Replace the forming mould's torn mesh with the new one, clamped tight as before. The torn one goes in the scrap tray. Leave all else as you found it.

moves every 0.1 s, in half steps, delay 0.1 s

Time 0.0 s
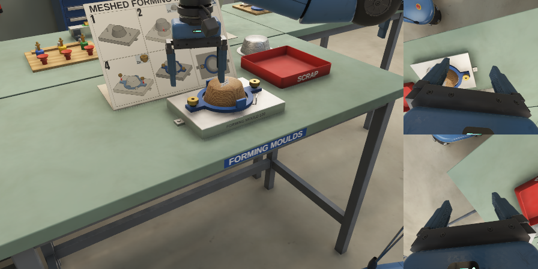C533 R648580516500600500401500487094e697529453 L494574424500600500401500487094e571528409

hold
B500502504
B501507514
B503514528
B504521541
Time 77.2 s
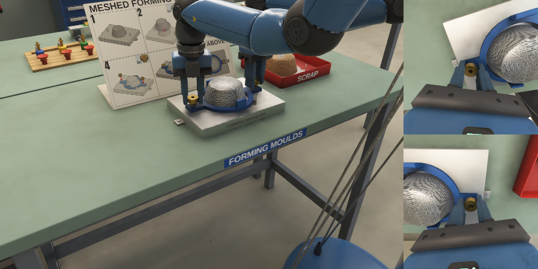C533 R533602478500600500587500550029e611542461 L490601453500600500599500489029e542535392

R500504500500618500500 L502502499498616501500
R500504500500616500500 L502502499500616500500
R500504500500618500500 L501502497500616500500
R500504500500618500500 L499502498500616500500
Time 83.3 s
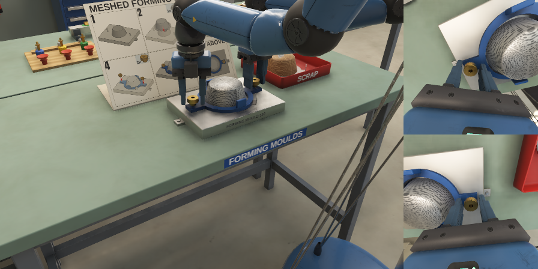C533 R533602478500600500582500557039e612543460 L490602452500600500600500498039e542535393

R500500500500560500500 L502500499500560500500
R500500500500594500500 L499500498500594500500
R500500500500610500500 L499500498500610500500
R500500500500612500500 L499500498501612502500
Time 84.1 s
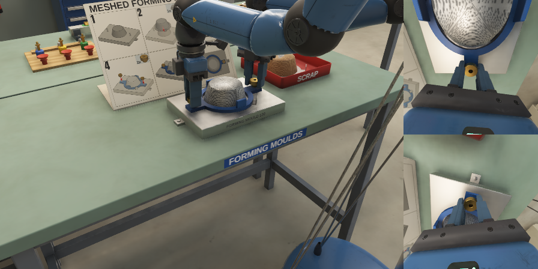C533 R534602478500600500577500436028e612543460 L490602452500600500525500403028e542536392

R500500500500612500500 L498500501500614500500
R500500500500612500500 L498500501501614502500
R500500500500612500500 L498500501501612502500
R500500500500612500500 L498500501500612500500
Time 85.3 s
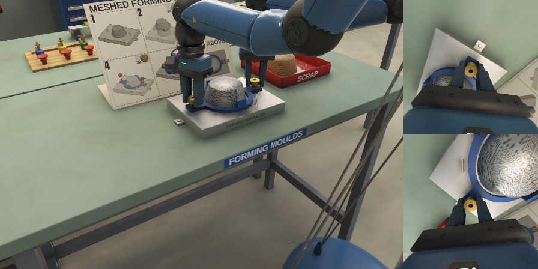C533 R534602478500600500404500527028e612543460 L490602452500600500437500578028e542536392

R500500500500612500500 L500500500500612500500
R500500500500612500500 L500500500500612500500
R500500500500612500500 L500500500500612500500
R500500500500604500500 L500500500500604500500
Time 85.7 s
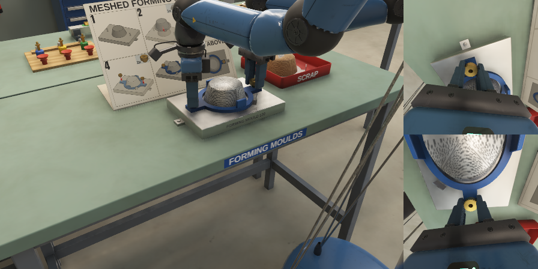C533 R534602478500600500448500586028e612543460 L490602452500600500508500600028e542535393

R500500500500566500500 L500500500500566500500
hold
hold
R500500500500500500500
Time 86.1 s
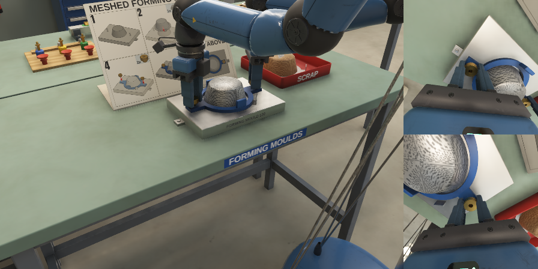C533 R534602478500600500496500600028e612543460 L490602452500600500555500583028e542535393

R500500500500500500511 L500498500500500500511
R500500500500498500500 L500498500500498500500
R500500500500494500500 L500498500500494500500
R500500500500488500500 L500498500500488500500
R500498500500476500500 L500500500500476500500
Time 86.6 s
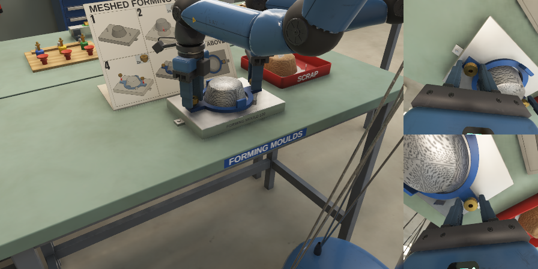C533 R533602478500600500493500600039e612543460 L490602452500600500552500585039e542536393

R500498500500440500500 L500500500500440500500
R500500500500406500500 L500500500500406500500
R500500500500392500500 L502500499500392500500
R500500500500388500500 L502500499500388500500
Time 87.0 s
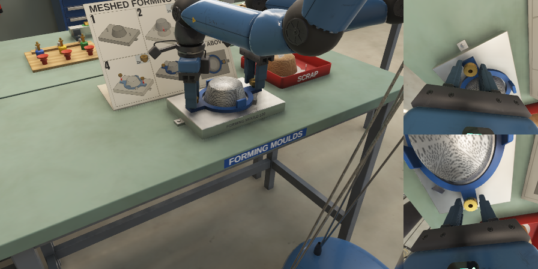C533 R533602478500600500443500582039e612543460 L490602452500600500501500600039e542535393

R500498500500388500500 L500500500500388500500
R502498499500386500500 L500498500500386500500
R502500499500386500500 L500498500500386500500
R500500500500388500500 L500500500500388500500
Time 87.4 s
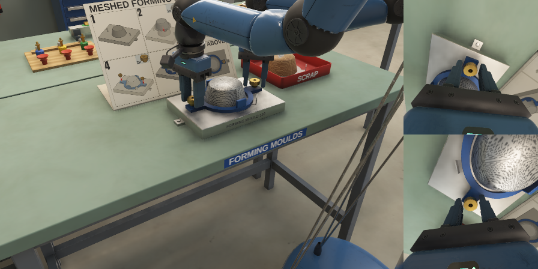C533 R534602478500600500400500497039e612543460 L490602452500600500417500556039e542536392

R500500500500388500500 L500500500500388500500
R500500500500388500500 L500500500500388500500
R500500500500388500500 L500500500500388500500
R500500500500388500500 L500500500500388500500
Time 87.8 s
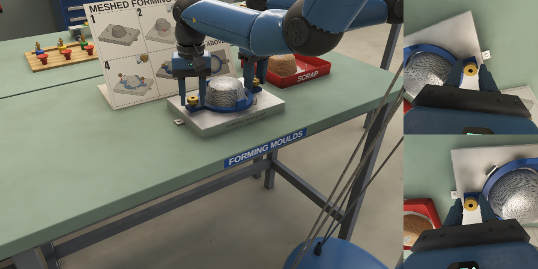C533 R533602478500600500437500422039e612543460 L490602452500600500404500473039e542536392

R500500500500388500500 L502498499500388500500
R500498500500388500500 L502498499500388500500
R500498500502388499500 L500500500500388500500
R500500500502388499500 L500500500502388499500
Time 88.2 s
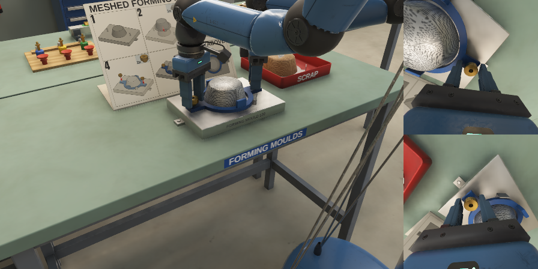C533 R533602478500600500519500402039e612543460 L490602452500600500458500409039e542536393

R499500498500388500500 L499500498502388499500
R499500498500388500500 L499500498500388500500
R502500499500386500500 L500498500500386500500
R502498499500386500500 L501498502500386500500
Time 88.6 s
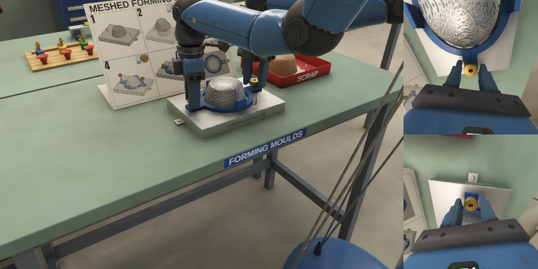C533 R533602478500600500581500442039e612543460 L490602452500600500532500405039e542536392

R500498500500388500500 L500500500500388500500
R500500500500388500500 L500500500500388500500
R500500500500388500500 L502500499500388500500
R500500500500396500500 L500500500500396500500
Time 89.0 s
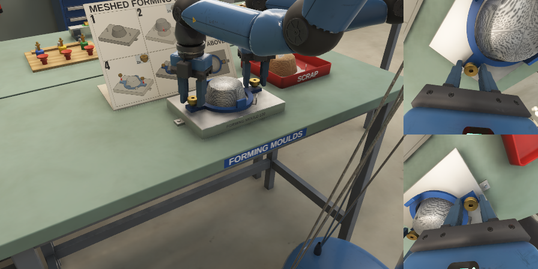C533 R533602478500600500594500535039e612543460 L490602452500600500596500474039e542535393

R500500500500436500500 L500500500500436500500
R500500500500478500500 L500498500500478500500
hold
hold
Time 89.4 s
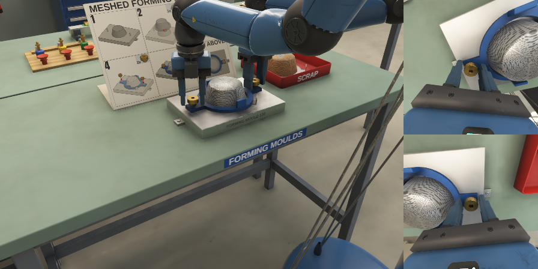C533 R533602478500600500579500561039e611542460 L490602452500600500600500503039e542535393

R502498499501504502461 L502500499500502500461
R502498499501506502500 L502500499500506500500
R500498500500512500500 L500500500500512500500
R500500500500524500500 L500500500500524500500
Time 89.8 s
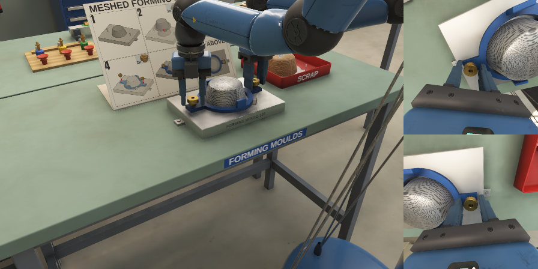C533 R534602478499600500582500558034e612543460 L490602452500600500600500499031e542535393

R500500500500560500500 L500500500502560499500
R500500500500594500500 L500500500500596500500
R500500500500608500500 L500500500500610500500
R500500500500614500500 L500500500500612500500
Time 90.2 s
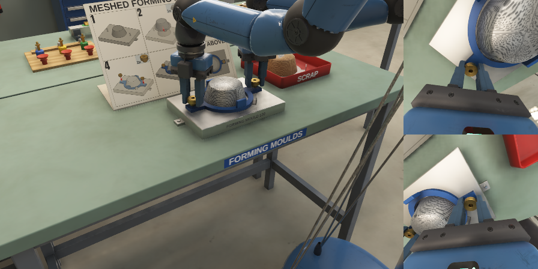C533 R533602478500600500600500508028e612543460 L490602452500600500585500448028e542536393

R500500500500612500500 L500500500500612500500
R500500500500612500500 L500500500500612500500
R500500500500614500500 L500500500500612500500
R500500500498614501500 L500500500500614500500
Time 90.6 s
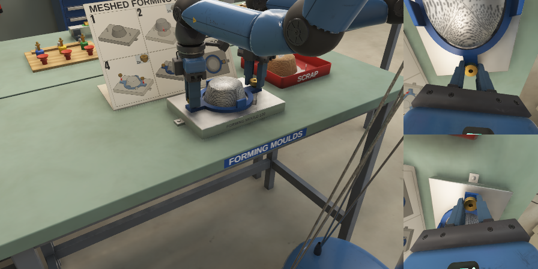C533 R533602478500600500562500421028e612543460 L490602452500600500504500400028e542536392

R500500500498612501500 L500500500500614500500
R500500500500612500500 L500500500500612500500
R500500500500612500500 L500500500500612500500
R500500500498612501500 L500500500500614500500
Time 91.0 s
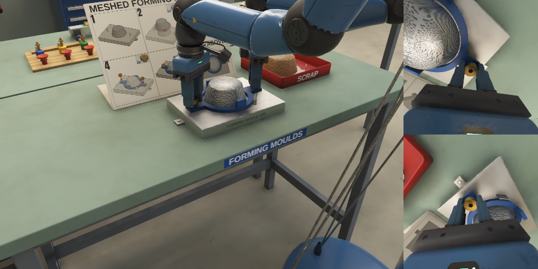C533 R533602478500600500480500402028e612543460 L490602452500600500427500432028e542536392

R500500500500614500500 L500500500500614500500
R500500500500614500500 L500500500500612500500
R500500500500612500500 L500500500500612500500
R500500500500612500500 L500500500500612500500
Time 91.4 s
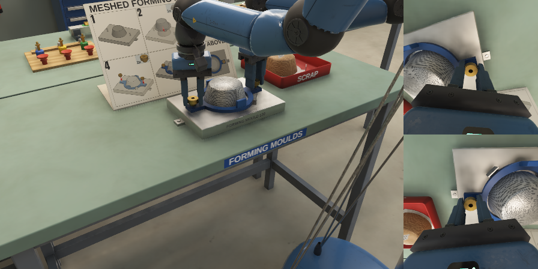C533 R533602478500600500412500452028e611543460 L490602452500600500401500513028e542536392

R500500500501612502500 L500500500500612500500
R500500500501612502500 L500500500500612500500
R500500500500612500500 L500500500500612500500
R500500500501612502500 L500500500500612500500
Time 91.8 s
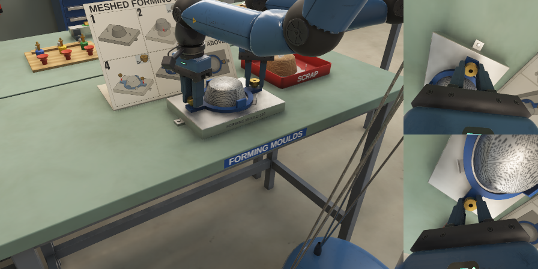C533 R534602478500600500403500526028e612543460 L490602452500600500437500578028e542536392

R500500500501614502500 L500500500500612500500
R500500500500614500500 L500500500500614500500
R500500500500612500500 L500500500500614500500
R500500500500604500500 L500500500500604500500
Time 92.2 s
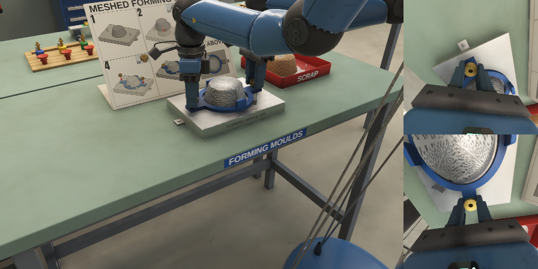C533 R534602478500600500458500591028e612543460 L490602452500600500519500598028e542536392

R500500500500564500500 L500500500500564500500
R500500500500522500500
hold
L500500500500500500500
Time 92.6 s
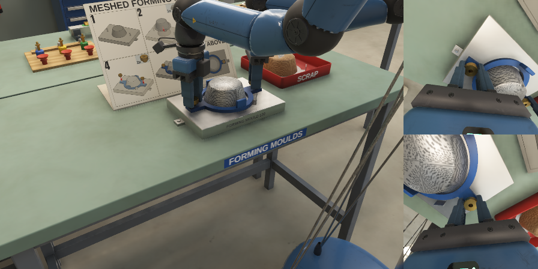C533 R534602478500600500496500600028e612543460 L490602452500600500555500583028e542535393

R500500500500500500511 L500500500500500500511
R500500500500498500500 L500500500500498500500
R500500500500494500500 L500500500500494500500
R500500500500488500500 L500500500500488500500
R500500500500474500500 L500500500500476500500
R500500500500438500500 L500500500500440500500
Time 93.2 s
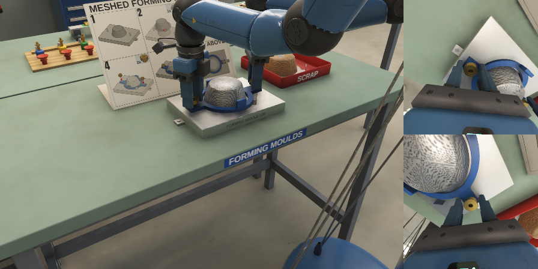C533 R534602478500600500492500600039e612543460 L490602452500600500551500586039e542536393

R500498500500404500500 L502500499500404500500
R500498500501390502500 L502498499500388500500
R500500500501386502500 L500498500500386500500
R502500499500386500500 L500500500500386500500
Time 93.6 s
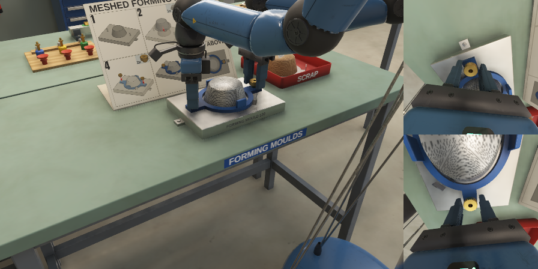C533 R533602478500600500433500574039e612543460 L490602452500600500489500599039e542536392

R500500500499384498500 L500500500500384500500
R500500500500384500500 L500500500500386500500
R500500500500386500500 L500500500500386500500
R500500500500386500500 L500500500500384500500
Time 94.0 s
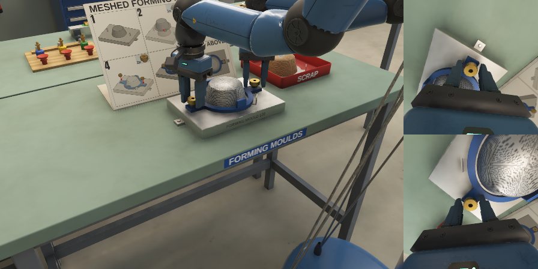C533 R534602478500600500401500484039e612543460 L490602452500600500411500545039e542536392

R500498500500386500500 L500498500500384500500
R502498499500386500500 L500498500500386500500
R502500499500384500500 L500500500500386500500
R500500500500384500500 L500500500500386500500
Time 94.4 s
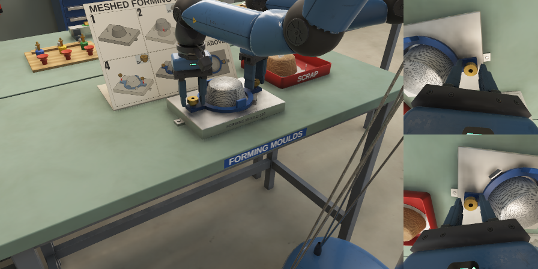C533 R534602478500600500450500414039e612543460 L490602452500600500409500459039e542536392

R500500500500386500500 L500498500500386500500
R500500500500386500500 L500498500502386499500
R500500500502386499500 L502500499502386499500
R500498500501386502500 L501500497500386500500
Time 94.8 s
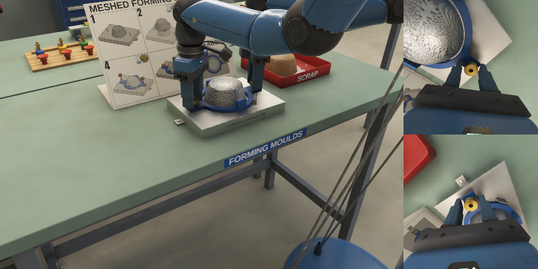C533 R534602478500600500525500403039e612543460 L490602452500600500463500407039e542536392

R499498498500386500500 L500500500500384500500
R500500500500386500500 L500500500500386500500
R500500500500386500500 L500500500500386500500
R500500500500386500500 L500498500500386500500
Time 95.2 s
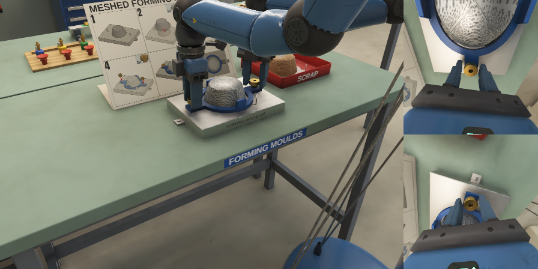C533 R533602478500600500595500468039e612543460 L490602452500600500558500419039e542536393

R500500500500386500500 L500498500502386499500
R500498500500384500500 L500500500502384499500
R502498499501392502500 L502500499500392500500
R502500499501436502500 L500500500500436500500
